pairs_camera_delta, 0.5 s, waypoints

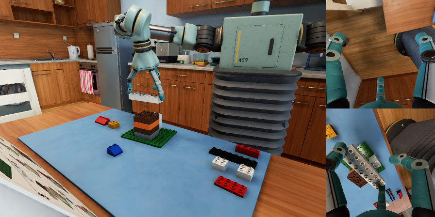R -47 -69 677, 13 84 52, 99 -11 -6, 107, tips 0 -80 145, 25 14 144, -64 42 147. L 526 -48 288, 0 95 31, -94 -11 32, 142, tips 0 82 147, 71 -41 147, -71 -41 147. Base. Camera 1050, 0 -95 -31

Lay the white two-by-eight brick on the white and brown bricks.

R: position x=+37 y=+34 z=+9 rotation rx=+0.3 ry=-1.9 rz=-1.1 grip=-15 thumb thumb_x=+1 thumb_y=+22 thumb_z=+4 index index_x=+0 index_y=+0 index_z=+0 middle middle_x=+20 middle_y=-29 middle_z=+3 | L: position x=+0 y=+0 z=+0 | base forward=+0 left=+0 turn_left=+0.0
